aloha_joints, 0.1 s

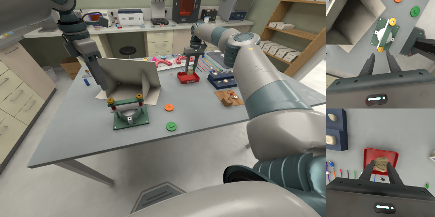R joints 100 31 -110 35 -73 88 6, 792 -458 82, 0 0 -100, 8 100 0, 47. L joints 108 27 -83 100 109 -102 -168, 564 95 238, 0 0 -100, -90 -44 0, 44. Torso joints 637. Camera 132 -26 501, 64 -21 -74, -31 -95 0
[1.888, 0.471, -1.451, 1.737, 1.896, -1.775, -2.941, 0.34, 1.738, 0.547, -1.920, 0.604, -1.272, 1.538, 0.109, 0.37, 0.637]

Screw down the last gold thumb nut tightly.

[1.888, 0.471, -1.451, 1.737, 1.896, -1.776, -2.941, 0.34, 1.692, 0.558, -1.918, 0.627, -1.278, 1.486, 0.121, 0.29, 0.637]
